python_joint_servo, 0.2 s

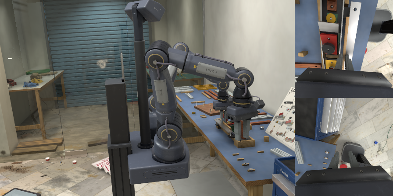R joints 13 -8 -9 108 -21 73 52, 299 -396 1088, 1 0 -100, -94 -34 -1, 30. L joints -3 31 5 103 -28 52 -64, 456 180 946, 0 0 -100, -100 1 0, 7. Torso joints 533. Base. Camera -147 -1337 1499, 10 97 -24, 99 -12 -6
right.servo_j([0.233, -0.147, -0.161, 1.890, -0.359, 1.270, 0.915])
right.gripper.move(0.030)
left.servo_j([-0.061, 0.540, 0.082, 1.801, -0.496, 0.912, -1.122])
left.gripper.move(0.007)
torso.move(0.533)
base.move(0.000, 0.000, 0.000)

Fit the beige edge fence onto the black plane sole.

left.servo_j([-0.058, 0.552, 0.082, 1.786, -0.495, 0.912, -1.127])
left.gripper.move(0.000)
